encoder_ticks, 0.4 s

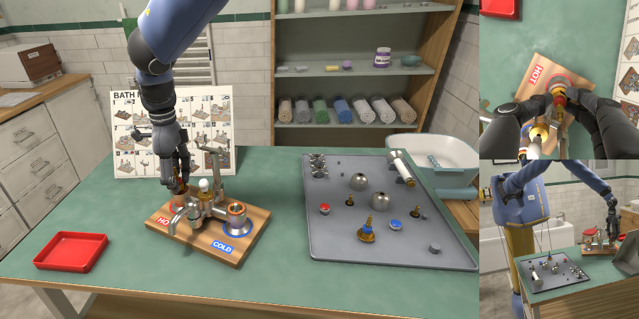R joints 120 -6 -147 85 -31 34 -148, 850 84 114, 1 0 -100, 88 -48 1, 20, tips 0 -22 177, 15 20 179, -15 20 179. Torso joints 701. Base. Camera 227 146 552, 78 -31 -54, -40 -91 -6
3413,1980,377,3011,1690,2430,367,20,0,-22,177,15,20,179,-15,20,179,701,0,0,2048

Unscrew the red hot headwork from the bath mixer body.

3386,2011,438,2999,1604,2409,526,36,0,-30,177,15,29,178,-15,29,178,701,0,0,2048
